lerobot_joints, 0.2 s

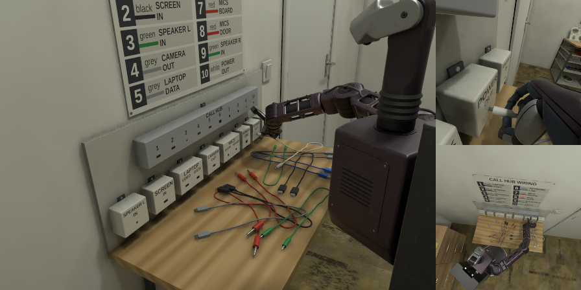R joints 94 21 -119 58 56 -56 134, 727 -189 916, 48 22 -85, 42 -91 0, 1, tips 14 29 90, 17 48 93, 5 38 52, -9 36 47, -18 35 43. Torso joints 623. Base. Camera -294 518 1422, 82 -40 -40, -46 -89 -5
{"j1.pos": 94.4, "j2.pos": 21.5, "j3.pos": -118.7, "j4.pos": 58.4, "j5.pos": 56.4, "j6.pos": -56.3, "j7.pos": 133.7, "grip.pos": 1, "thumb_x.pos": 13.6, "thumb_y.pos": 29.4, "thumb_z.pos": 89.6, "index_x.pos": 16.8, "index_y.pos": 47.8, "index_z.pos": 93.3, "middle_x.pos": 5.5, "middle_y.pos": 37.6, "middle_z.pos": 52.2, "ring_x.pos": -8.7, "ring_y.pos": 35.9, "ring_z.pos": 47.2, "little_x.pos": -18.3, "little_y.pos": 35.0, "little_z.pos": 43.0, "t1.pos": 623.4, "forward.pos": 0.0, "left.pos": 0.0, "turn_left.pos": 0.0}

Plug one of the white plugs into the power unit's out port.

{"j1.pos": 94.5, "j2.pos": 21.3, "j3.pos": -118.5, "j4.pos": 58.2, "j5.pos": 56.7, "j6.pos": -56.2, "j7.pos": 133.1, "grip.pos": 0, "thumb_x.pos": 15.6, "thumb_y.pos": 37.9, "thumb_z.pos": 86.0, "index_x.pos": 17.6, "index_y.pos": 36.1, "index_z.pos": 85.9, "middle_x.pos": 5.4, "middle_y.pos": 37.6, "middle_z.pos": 52.5, "ring_x.pos": -9.0, "ring_y.pos": 35.3, "ring_z.pos": 47.0, "little_x.pos": -18.0, "little_y.pos": 35.0, "little_z.pos": 42.9, "t1.pos": 623.5, "forward.pos": 0.0, "left.pos": -0.1, "turn_left.pos": 0.0}
